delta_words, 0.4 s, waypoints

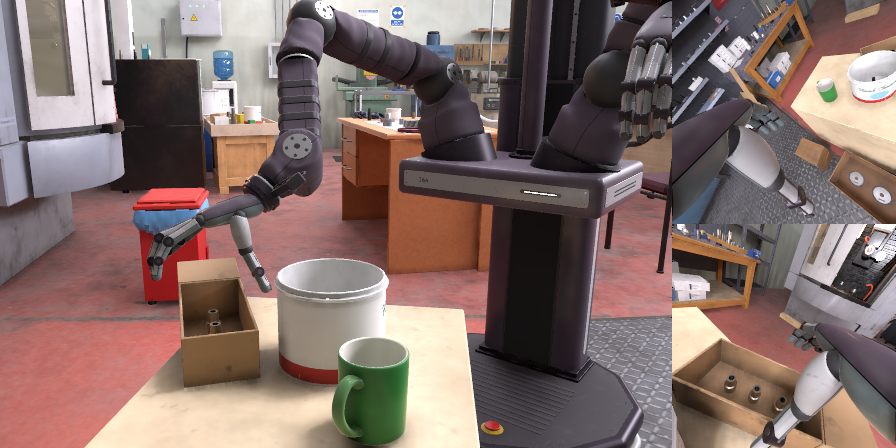R -187 299 837, -13 93 -35, -94 -23 -25, 114, tips 15 -39 128, 21 124 131, 4 123 131, -13 125 127, -30 125 109. L 381 55 729, 0 100 0, 64 0 77, 114, tips 15 24 137, 21 -109 141, 4 -109 140, -13 -110 136, -28 -111 118. Camera 389, 0 24 97, 100 0 0

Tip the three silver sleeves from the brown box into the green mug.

R right 2 down 43 near 5 tipaway 0t500500500i500500500m500501500r500499500l501500499 L right 0
